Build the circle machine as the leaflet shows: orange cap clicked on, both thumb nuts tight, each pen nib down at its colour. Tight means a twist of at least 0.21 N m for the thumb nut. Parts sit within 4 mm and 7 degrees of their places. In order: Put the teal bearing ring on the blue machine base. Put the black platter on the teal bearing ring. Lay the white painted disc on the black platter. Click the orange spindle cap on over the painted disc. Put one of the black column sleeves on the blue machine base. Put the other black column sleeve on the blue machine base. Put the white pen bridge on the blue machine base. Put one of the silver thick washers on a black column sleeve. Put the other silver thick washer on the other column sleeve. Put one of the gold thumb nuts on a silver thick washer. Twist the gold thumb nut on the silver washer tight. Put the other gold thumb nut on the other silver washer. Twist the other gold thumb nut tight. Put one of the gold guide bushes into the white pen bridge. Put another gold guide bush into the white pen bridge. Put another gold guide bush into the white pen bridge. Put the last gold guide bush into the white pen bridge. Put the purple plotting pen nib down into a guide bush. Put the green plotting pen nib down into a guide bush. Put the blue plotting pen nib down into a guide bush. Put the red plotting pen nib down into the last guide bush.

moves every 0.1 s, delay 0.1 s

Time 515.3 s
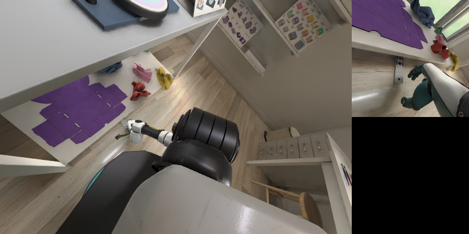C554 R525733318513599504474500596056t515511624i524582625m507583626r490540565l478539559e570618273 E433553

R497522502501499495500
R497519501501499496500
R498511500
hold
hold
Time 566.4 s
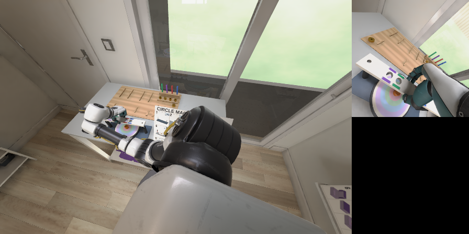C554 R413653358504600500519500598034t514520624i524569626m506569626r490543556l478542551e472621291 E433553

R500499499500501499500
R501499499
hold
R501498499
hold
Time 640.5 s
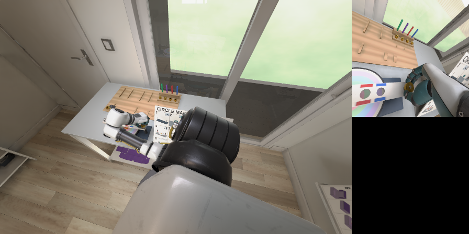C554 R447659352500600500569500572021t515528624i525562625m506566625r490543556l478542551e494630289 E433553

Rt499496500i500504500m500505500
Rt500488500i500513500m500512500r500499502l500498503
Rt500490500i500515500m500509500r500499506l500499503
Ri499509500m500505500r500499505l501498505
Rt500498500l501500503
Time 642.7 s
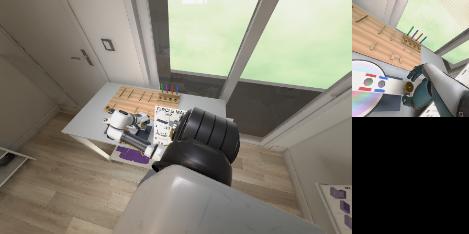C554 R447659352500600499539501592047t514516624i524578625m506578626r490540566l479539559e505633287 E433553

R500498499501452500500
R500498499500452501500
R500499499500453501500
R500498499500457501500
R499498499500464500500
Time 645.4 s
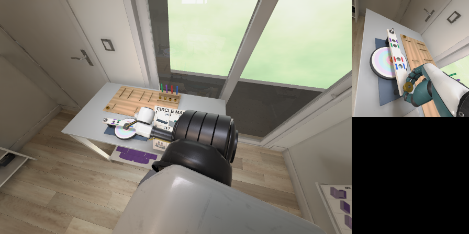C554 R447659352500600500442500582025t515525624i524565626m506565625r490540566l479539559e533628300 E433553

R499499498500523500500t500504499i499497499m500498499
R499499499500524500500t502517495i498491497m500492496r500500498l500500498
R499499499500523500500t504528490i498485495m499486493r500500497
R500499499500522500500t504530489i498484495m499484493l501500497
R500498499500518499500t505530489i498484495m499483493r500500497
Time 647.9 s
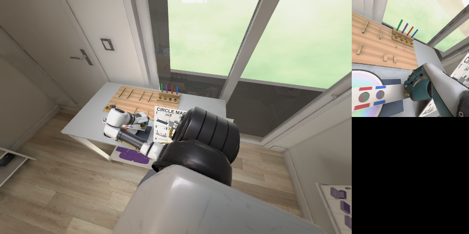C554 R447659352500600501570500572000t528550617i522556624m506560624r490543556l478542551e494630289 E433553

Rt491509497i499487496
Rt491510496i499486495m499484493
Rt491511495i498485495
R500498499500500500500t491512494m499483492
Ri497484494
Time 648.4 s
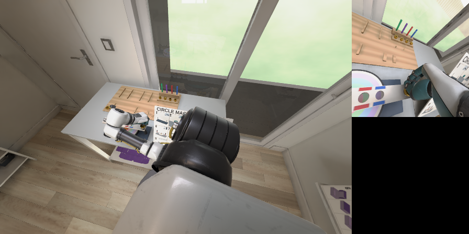C554 R447659352500600501570499571000t527549618i522555625m505558625r490543556l478542551e494630289 E433553

Rt492514493m500483492
hold
R500498499500500500500i498484493
Rt492515493m498484492
hold
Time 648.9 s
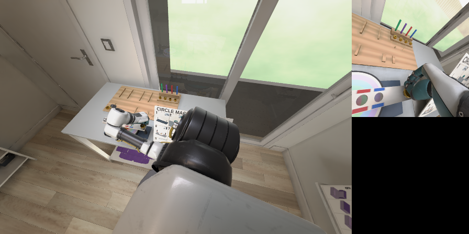C554 R448659353501600501571499571000t526549619i523555625m503554624r490543556l478542551e494630290 E433553

Ri497483493m500486493
hold
R497498497t495514493m502487493
Rt495504498i496491496m497494496r500499502l500499501
Rt491485504i498507500m497510500r500498506l501499503
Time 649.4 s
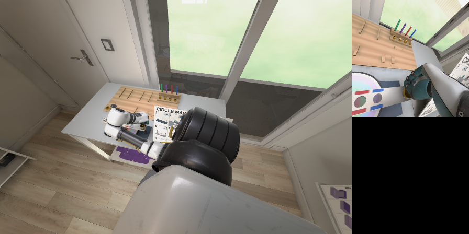C554 R448659353501600502571498571000t527549619i525556626m508554624r490542557l478541551e494630290 E433553

Rt489472505i499516499m498520501r500498505l501498507
Rt489470506i500514500m499520501r500499507l500499505
Rt487464506i500513500m499514501r500499505l500499502
Rt485463504r500499503l500500502
Rt484460503m500501500r500500502
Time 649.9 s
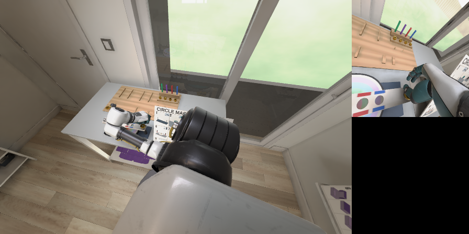C554 R447659353500600501571499570043t516517624i524575626m506576625r490540565l478539558e494630290 E433553

Rt484472498r500500501
Rt499500500l500500501
Rt505513501
Rt507516502
hold
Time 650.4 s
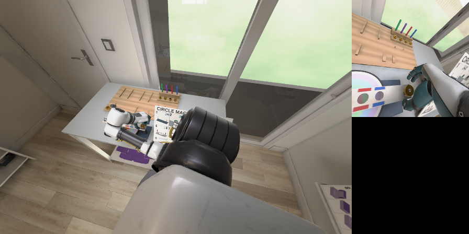C554 R448659353500600501570499571046t513514624i524575626m506575625r490540566l478539559e494630291 E433553

hold
hold
Rt501502500
R500499499500497500500t500501500
R499499497499486501500
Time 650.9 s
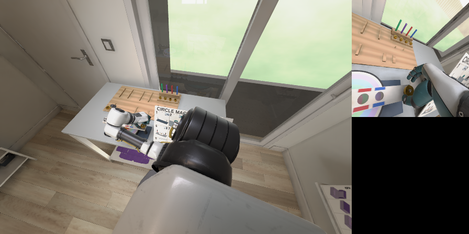C554 R448659353500600501570499572042t515518625i524575626m506575625r490540566l478539559e494630291 E433553

R498500494499473501500
R499499494499462500500
R500499496500456500500
R500498498500453500500
R500499499501452501500
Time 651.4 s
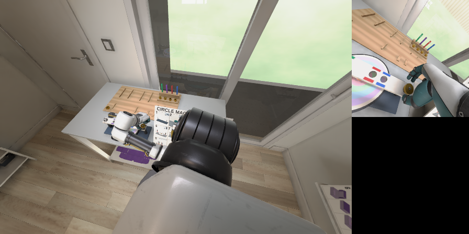C554 R447659352500600499508501600042t515518625i524575626m506575625r490540566l478539559e509633287 E433553

R500498499500452501500
R500498499500454501500
R500498499500457500500
R499499499500463500500
R499499498500477501500
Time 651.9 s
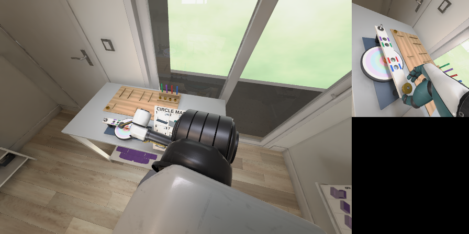C554 R447659352500600500442500582042t515518625i524575626m506575625r490540566l478539559e531629298 E433553

hold
hold
R499499499500500500500
hold
hold
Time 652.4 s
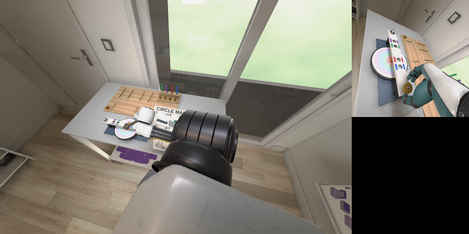C554 R447659351499600500439500579042t515518625i524575626m506575625r490540566l478539559e534627301 E433553

R500499498t500506500i500494500m500496501
R500498497500500499500
R500498496t500506500i500494500m500495500
Rt500505500i500494500m500494500
Rt500505500i500494500m500494500
Rt500505500i500493500m500494500
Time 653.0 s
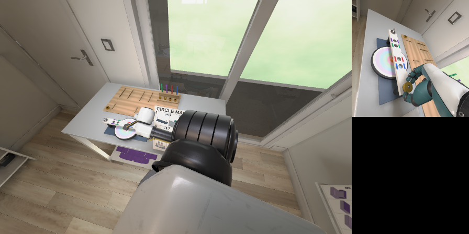C554 R447659351500600500439500579027t515525625i524567626m506568626r490540566l478539559e534627300 E433553

Rt500501499i499498499m500494499
R499499500500502500500t500503499i499497499m500498499
R499499499500509500500t501515496i498492497m499494497r500500498l501500499
R499499499500517500500t503528491i498486496m499489495r500500497l501500498
R499498499500522500500t504535486i497482494m499485493
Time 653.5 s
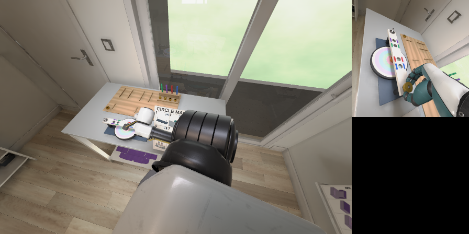C554 R447659350500600499448501585022t513527624i524564625m506564625r490540565l479540558e531629296 E433553

R500498500500523500500r500500497l501500498
R500498500500524500500t508533487i497483494r500500497l501500498
R500498500500524499500t510533487l501500498
R499498499500524499500t511532487m500486494r500500497l500500498
R499498499500523499500
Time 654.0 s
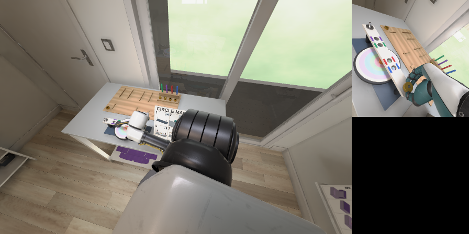C554 R447659351500600499484501599019t508529623i525563625m506563624r490540561l479540555e519633289 E433553

R499498499500518500500t515532487r500500497l500500498
R499498499500513500500
R500498499500509500500t517532487r500501498l500501498
R500498499500508499500
R500498500500509499500
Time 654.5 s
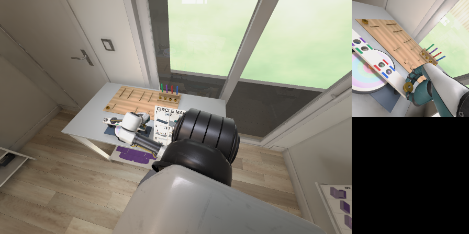C554 R447659351499600499505501600020t509529624i525562625m507565625r490540558l479540552e512633286 E433553

R500499500500510500500t517533487i496483494m499484493r499501499l500501499
R500499499500515500500
R501499499500520500500
R500499499500523500500t519534486r500502499
R498498499500524500500
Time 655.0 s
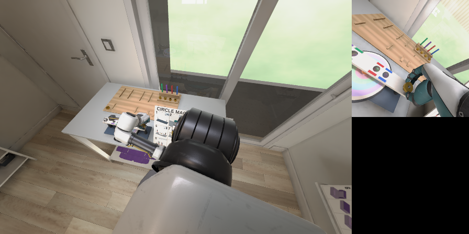C554 R447659351500600499527501596019t509529624i524563626m507562624r490541557l478541551e505633286 E433553

R497498500500525500500i496481493m499488495
R497499500500525500500
R495498501500524500500t519533486i497480492m499491496
R494498501500523500500
R494498502500515501500t521532486m499493497
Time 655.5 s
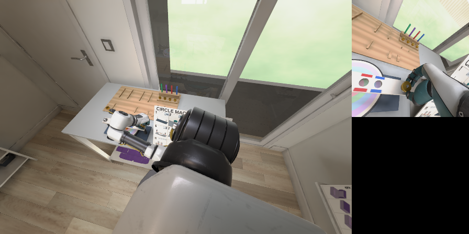C554 R448659351500600499561500579015t508531623i525564626m506558623r490543556l478541551e495631289 E433553

R494498502501507501500i495479491
hold
Ri495477490m500495497
Rt509527489i498482494m500494497
R498500501500500500500
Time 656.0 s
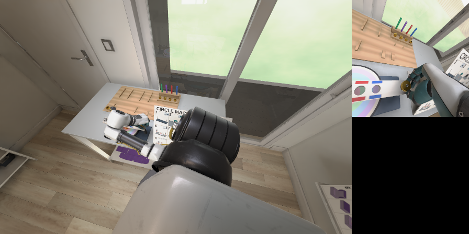C554 R448659350500600500569500572011t509534623i523565626m505555621r490543556l478541551e494631289 E433553

hold
R497499500t512522491i498481493
Rt513524490i497478492m500494498
R499499499500500500500
hold
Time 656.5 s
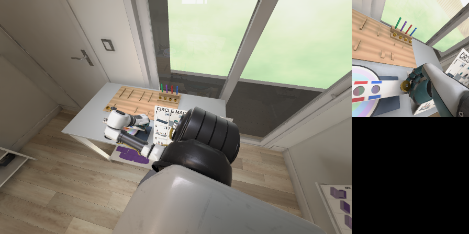C554 R449660349501600500570499572002t506540621i522563626m506551621r490543556l478541551e495631288 E433553

Rt512524490i498479493m500494498
hold
Ri498481493m499491496
Rt511521490m499490495
Rt510519492i497482494m499491496
Rt509504498i500493497m501502499r500499502l500499501
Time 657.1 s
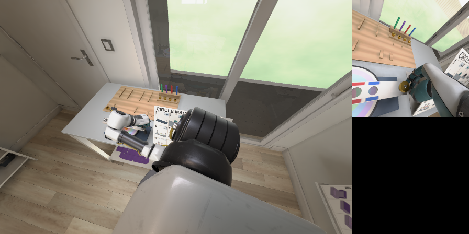C554 R450660349502600500570499571000t507544620i523560626m505554623r490543556l478541551e495631288 E433553

Rt506484503i501510499m501516502r500498506l501498505
Rt506473504i501515499m501522503l501498508
Rt507469505i501517500m500519503r500499504
Rt508474502i500510500m500510501r500500502
Rt503491500r500500502
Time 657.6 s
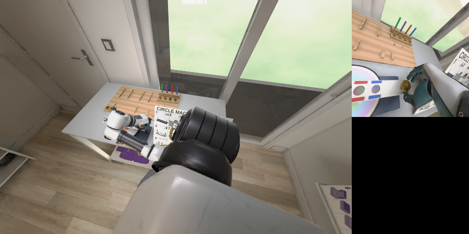C554 R449660349501600500570499572047t515515625i524577625m506576626r490541563l479539559e496631288 E433553

Rt501501500r500500502l500500501
Rr500500502
Rt499504500r500500502
hold
hold
hold
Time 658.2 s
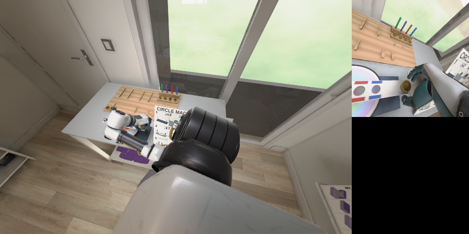C554 R449660349501600500569500572046t515516624i524578625m506577626r490541566l479539560e495631288 E433553

hold
R500498499500500501500
R501498498500499502500
hold
R500498499
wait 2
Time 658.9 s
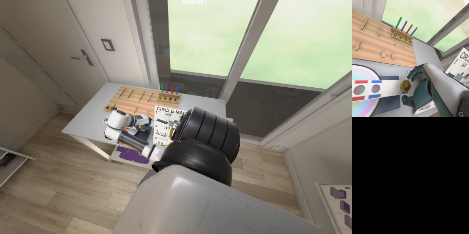C554 R449659349499600499569501573046t515516624i524578625m506577626r490541566l479539560e496631288 E433553

R496498502500487500500
R493497504500474500500
R495497503500462500500
R498498501501457500500
R500498499501453500500
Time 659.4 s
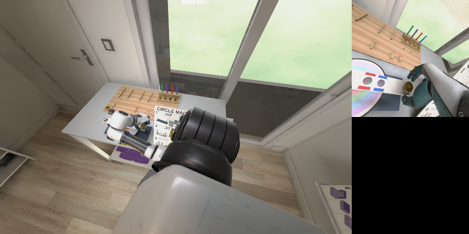C554 R447659351500600499532501595046t515516624i524578625m506577626r490541566l479539560e505633286 E433553

R500498498500452501500
R500498499500452501500
R500499499500454501500
R499499499500458500500
R499498498500463500500
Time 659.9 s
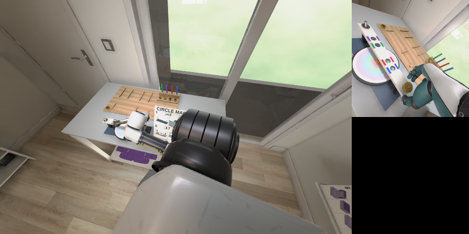C554 R447659351501600499458501591046t515516624i524578625m506577626r490541566l479539560e527631294 E433553

R499498498500477501500
R499499498499490501500
hold
R499499499500500500500
hold
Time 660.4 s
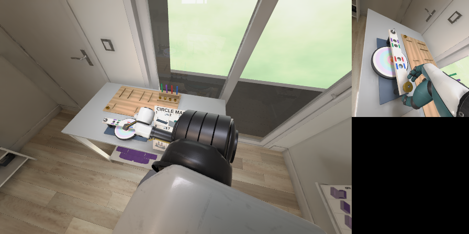C554 R447659350500600499440501580046t515516624i524578625m506577626r490541566l479539560e534627300 E433553

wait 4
R499499500
hold
hold
R499499499
hold
Rt500505500i500495500m500495500
hold
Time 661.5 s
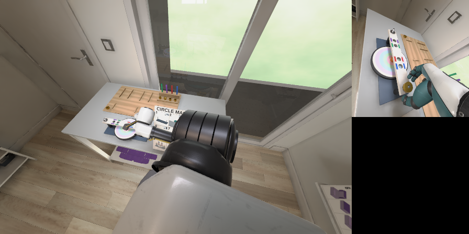C554 R447659351500600499440501580044t515517624i524577625m506576626r490541566l479539560e534627300 E433553

R498499498i500495500m500495500
Rt500504500i500495500m500495500
Rt500504500i500496500m500495500
Rt500504500i500496500m500495500
Rt500504500i500496500m500494500
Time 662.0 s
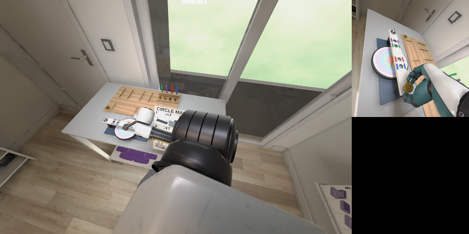C554 R447659350500600499440501580029t515524624i524569625m506568626r490541566l479539560e533628299 E433553

Rt500504500i500496500m500495500
R500499499501501501500t500504500i500496500m500499500
R500499499500509501500t500499500i500496500
R500499499500517500500i500495500m500500499
R499499499500522499500t501512497i499495498m500492497r500500499l500500499
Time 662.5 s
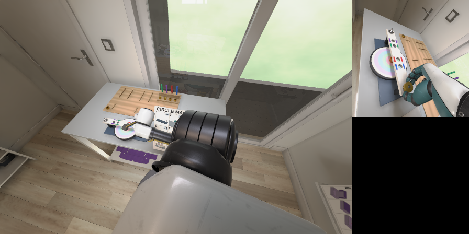C554 R447659350499600500452500588025t515524625i524564626m506566626r490541566l479539560e531629296 E433553

R499499499500524499500t502523494i498491497m499488496r500500497l501500497
R500499499500524500500t502521494
R500499499500524500500t503523493i498490497m499487495r500500497
R500499499501523500500t505525491i498489496m500485493r500500497l501500497
R500499499500524499500t507528490i498487496m500484493
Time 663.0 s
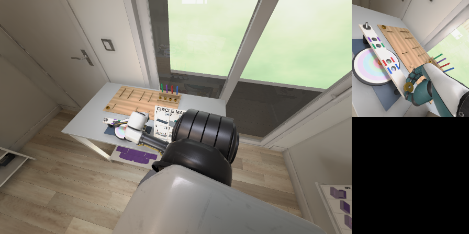C554 R447659350499600500485500599021t511528624i524563625m506565626r490541562l479539556e518633288 E433553

R500498499500524499500t509531488i497487495m500482492r500500497
R500498499500524499500i497487495m499482492r500501497l500500498
R500499499500524500500t512530488l500500498
R501498499500524500500r500501498
R501498499500524500500t516530488m498481491r499501498l500501498
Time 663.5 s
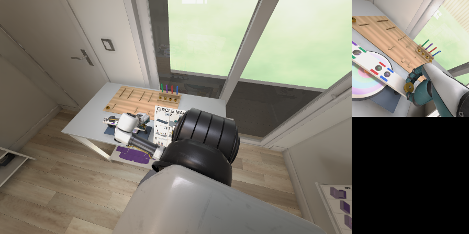C554 R447659351499600500523500597019t505529623i524561624m507566626r490541558l479539553e507633285 E433553

R501498498500524499500t518530488
R499498498500524500500
R498498499500523500500t519529488i497484494m500485493r500501499l500501499
R497498500500516500500
Ri496481493m500491496
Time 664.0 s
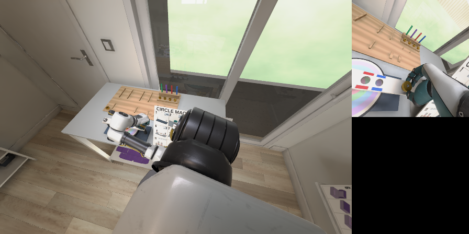C554 R448659350501600500556500583015t508532622i525565625m506559623r490542556l478541551e498632287 E433553

hold
Rt519528488l500501500
hold
R498499500500500500500
Rt520528488i497480493m500492497
hold
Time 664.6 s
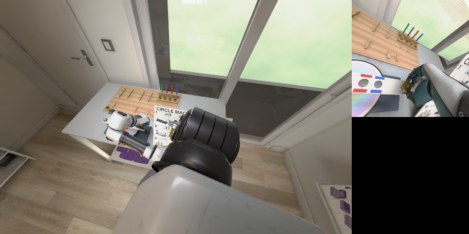C554 R449660350502600500558499582011t512533623i523565625m505553621r490543556l478542551e498632287 E433553

Ri498479492m500499500
Rm501502501
hold
Rt511520493i497484495m500497499
Rt505508498i499494498m499498499
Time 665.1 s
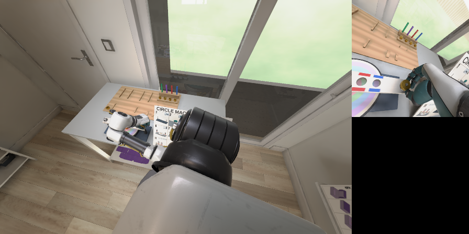C554 R449660350502600500558499581011t513533623i523566625m506552621r490543556l478542551e497632287 E433553

Rt500499500i500501500m499500500
Rt501498500i501503500m500504500
Rt502496500i500505500m500506501
Rt504486501i500514500m501522503r500498503l500499501
Rt505484501i500511500m501525504r500498506l501498505
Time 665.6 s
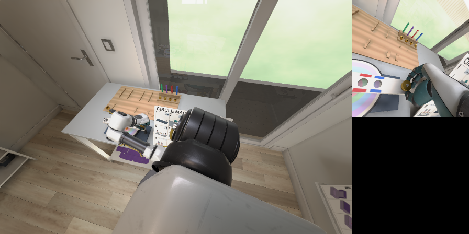C554 R448660350501600500558499581026t513526623i524573626m505560622r490542556l478542551e498632287 E433553

Ri500505500m502524503r500498506l500498504
Rt501496501i500499500m501508502r500500503l501499506
Rt500501501m500499501r500500502l501499504
Rr500500502l501499504
Rt500502500r500500502l500500502
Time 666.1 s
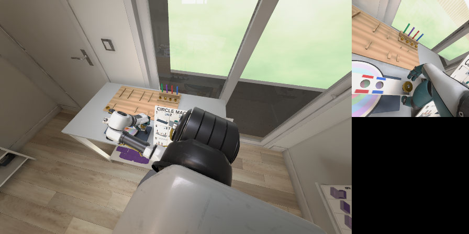C554 R448660350501600500558499582047t515516625i524578626m506578626r490540563l479539559e498632287 E433553

Rr500500502l500500501
R500499499r500500502
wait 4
R501498498500500501500
hold
hold
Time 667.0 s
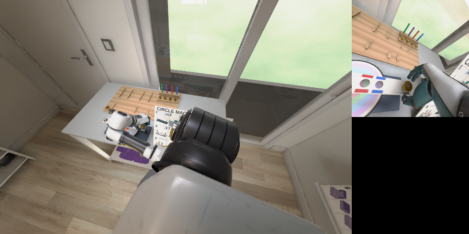C554 R448660350500600500557500582046t515517625i524578626m506577626r490540566l479539560e498632286 E433553

hold
R498497500500488500500
R496497501500476500500
R496497500500466500500
R498498499500462501500
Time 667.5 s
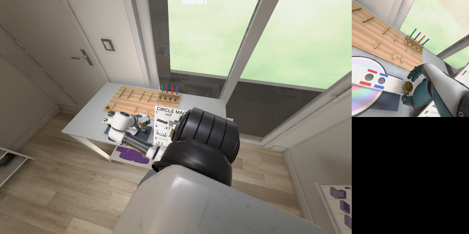C554 R447659350500600499529500596046t515517625i524578626m506577626r490540566l479539560e504633285 E433553

R500498499500458501500
R500499499501456501500
R500498499501457500500
R500499498500459500500
R499498499500462500500
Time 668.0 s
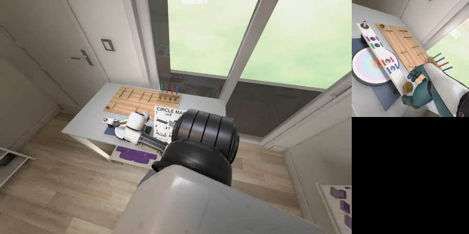C554 R447659350501600500460500592046t515517625i524578626m506577626r490540566l479539560e524632291 E433553

R499499499500468501500
R499498499500479501500
hold
hold
hold
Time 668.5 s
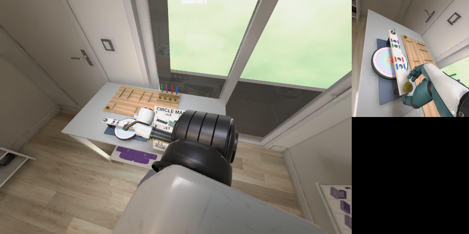C554 R447659350500600500439500579046t515517625i524578626m506577626r490540566l479539560e534628299 E433553

hold
hold
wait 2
R499500500
hold
hold
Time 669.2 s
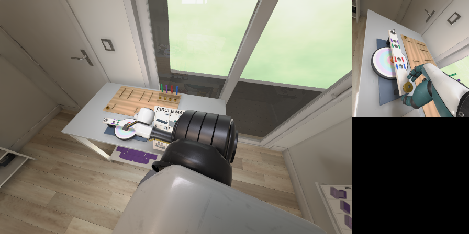C554 R447659350500600500440500580046t515517625i524578626m506577626r490540566l479539560e534627299 E433553

hold
Rt500505500i500495500m500495500
R500499500
Rt500505500i500494500m500495500
Rt499505500i500494500m500495500
Ri500494500m500495500
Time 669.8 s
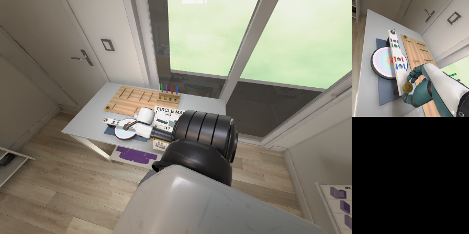C554 R447659351500600500440500580031t515523625i524570626m506570626r490540566l479539560e534627300 E433553

Rt500505500i500494500m500495500
Rt500505500i500494500m500495500
R499499499500501499500t500501500i500494500m500495500
R499499499500509500500i500499500m500495500
R499500499500517500500t501507499i499495499m500497499
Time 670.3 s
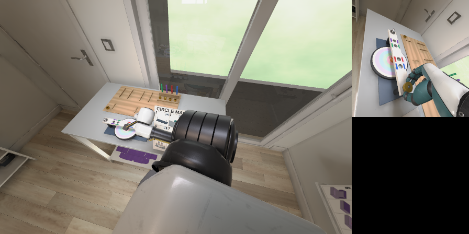C554 R447659351500600500443500582025t515525625i524565626m506564626r490540566l479539560e533628298 E433553

R499499498500522500500t502521494i498490496m500493496r500500498l500500498
R499499498500523500500t504532489i498484495m500487494r500500497l501500497
R499499499500524500500t506534487i498483494m499484493
R499498499500523500500t508533487i497483494m499483493r500500497l501501497
R499498499500518499500t510533487i496483494r500500497
